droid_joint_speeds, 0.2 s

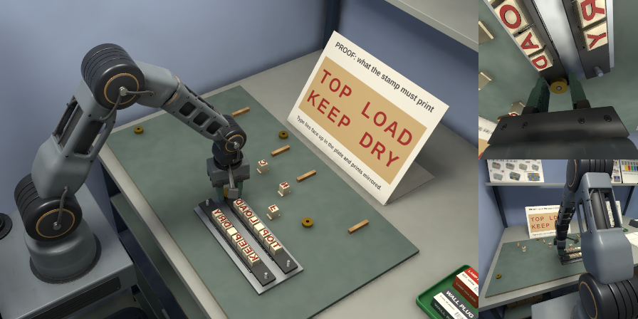R joints 3 29 113 0 38 101, 480 -21 54, 0 1 -100, -97 24 0, 36. Torso joints 504. Base. Camera -12 -851 1070, 39 62 -69, 84 -54 0

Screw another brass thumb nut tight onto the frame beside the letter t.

[0.01, -0.07, -0.01, 0.00, 0.08, -0.05, 0.62, 0.000, 0.000, 0.000, 0.00]
